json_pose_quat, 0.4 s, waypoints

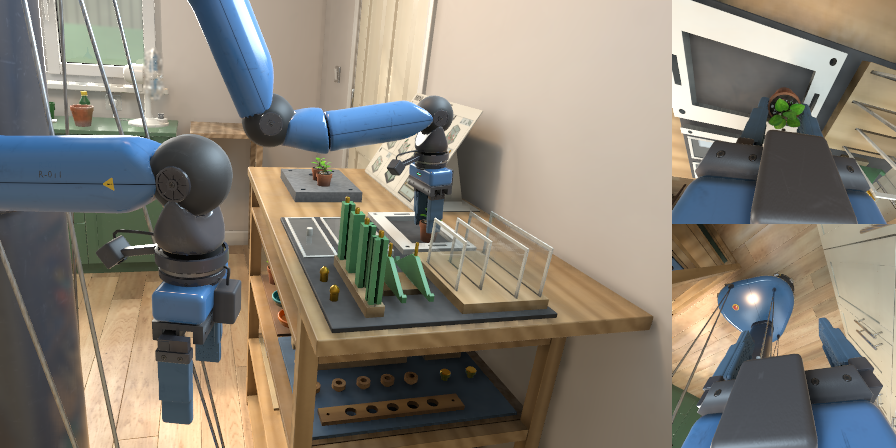R 225 -235 45, 0 0 -100, 0 -100 0, 94. L 540 340 54, 8 3 -100, 38 -92 0, 43. Base. Camera 374 -694 393, -2 94 -33, 100 5 8
{"right": {"position": [0.225, -0.235, 0.045], "rotation": [0.000, 1.000, 0.000, 0.000], "gripper": 0.094}, "left": {"position": [0.540, 0.340, 0.054], "rotation": [0.009, -0.980, -0.194, -0.044], "gripper": 0.043}, "base": [0.000, 0.000, 0.000]}

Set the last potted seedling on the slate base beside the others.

{"left": {"position": [0.539, 0.344, 0.104], "rotation": [0.009, -0.979, -0.198, -0.045], "gripper": 0.041}}
